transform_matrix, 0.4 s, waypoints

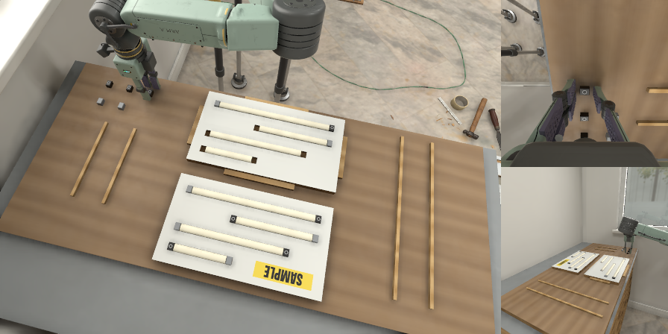R 569 -154 44, 0 0 -100, 100 8 0, 30. Base. Camera 971 246 737, -36 -9 -93, -31 95 3
matrix: -0.084 0.996 0.002 0.569 0.996 0.084 0.003 -0.154 0.003 0.002 -1.000 0.044; gripper: 0.030
base: 0.000 0.000 0.000

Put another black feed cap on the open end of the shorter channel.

matrix: -0.078 0.997 0.001 0.569 0.997 0.078 0.000 -0.154 0.000 0.001 -1.000 0.045; gripper: 0.000
